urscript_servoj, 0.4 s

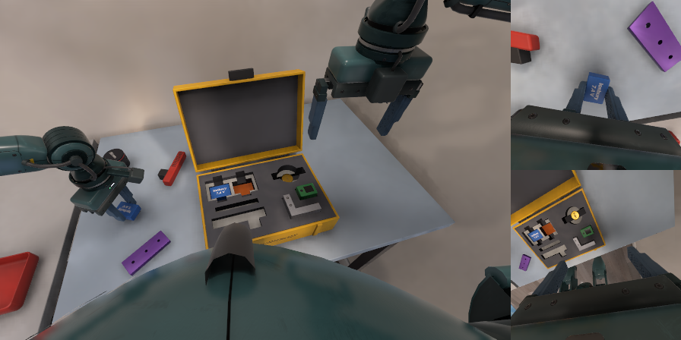R joints 112 50 -92 118 -70 97 -111, 374 -183 273, 0 0 -100, 0 -100 0, 110. L joints 96 62 -121 112 -97 66 -56, 398 293 33, 0 0 -100, -95 30 0, 35. Torso joints 434. Base. Head -5 50. Camera 106 -6 507, 63 -5 -77, -8 -100 0
servoj([1.9600, 0.8726, -1.6038, 2.0580, -1.2251, 1.6867, -1.9398]) # right
rq_move(0) # right
servoj([1.6811, 1.0743, -2.1071, 1.9617, -1.6952, 1.1462, -0.9766]) # left
rq_move(174) # left
set_torso([0.434])
set_base([0.000, 0.000, 0.0000])
set_head([-0.0802, 0.8813])

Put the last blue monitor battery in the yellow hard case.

servoj([1.9597, 0.8734, -1.6040, 2.0577, -1.2255, 1.6866, -1.9409]) # right
servoj([1.7601, 0.9877, -2.0145, 2.0202, -1.6014, 1.2682, -0.7865]) # left
rq_move(199) # left
set_base([0.000, 0.000, -0.0005])
